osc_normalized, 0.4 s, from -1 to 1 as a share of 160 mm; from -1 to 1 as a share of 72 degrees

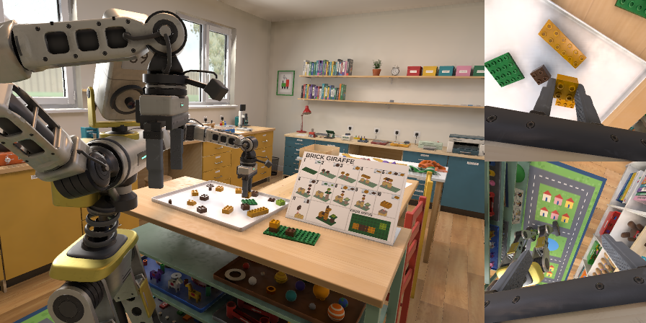R 279 -373 383, 0 0 -100, 0 -100 0, 110. L 390 427 97, -1 0 -100, -32 -95 0, 31. Base. Camera 423 -883 514, -4 98 -21, 100 5 4

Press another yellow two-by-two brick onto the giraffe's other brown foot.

[0.000, 0.000, 0.000, 0.000, 0.000, 0.000, -1.00, 0.393, -0.446, -0.007, -0.002, 0.001, -0.022, 1.00, 0.000, 0.000, 0.000]
